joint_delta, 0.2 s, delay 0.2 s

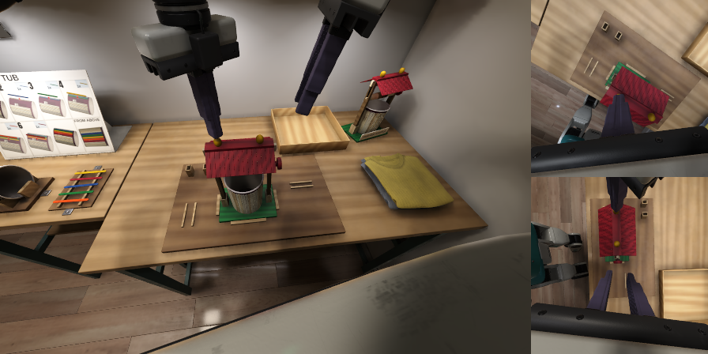R joints 116 48 -81 100 -64 100 -11, 429 -177 346, 8 23 -97, 94 -34 0, 30. L joints 112 7 -87 73 -70 102 -81, 460 -6 296, 0 0 -100, 51 -86 0, 0. Torso joints 345. Base. Head -16 50. Camera 144 -21 510, 61 -18 -77, -28 -96 0

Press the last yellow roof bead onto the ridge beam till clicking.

R501499500501500500502500 L515540504542516508507540 B500500500 E501500
